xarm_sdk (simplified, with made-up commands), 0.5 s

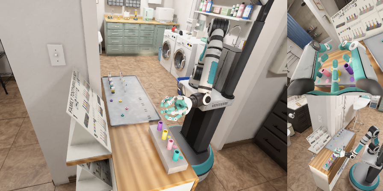R 530 319 165, 99 12 -3, -2 -6 -100, 43, tips 0 -28 146, 28 -9 146, 18 25 147, -18 24 146, -28 -9 146. Base. Camera 902 851 632, -35 -77 -53, -93 37 9
arm.set_servo_cartesian([530.1, 319.1, 164.6, -91.6, -3.2, -82.8])
arm.set_gripper_position(234)
arm.move_thumb(0.0, -28.5, 146.5)
arm.move_index(27.6, -9.0, 146.2)
arm.move_middle(18.1, 25.1, 146.7)
arm.move_ring(-17.7, 24.0, 146.4)
arm.move_little(-27.7, -9.1, 146.5)
base.move(0.0, 0.0, 0.0)

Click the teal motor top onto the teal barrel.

arm.set_servo_cartesian([530.4, 319.3, 168.7, -91.5, -3.2, -82.8])
arm.set_gripper_position(225)
arm.move_thumb(0.0, -28.6, 146.4)
arm.move_index(26.9, -9.1, 146.1)
arm.move_middle(17.1, 23.1, 146.7)
arm.move_ring(-17.5, 23.4, 146.4)
arm.move_little(-27.8, -9.3, 146.4)
base.move(-0.2, -0.2, 0.0)
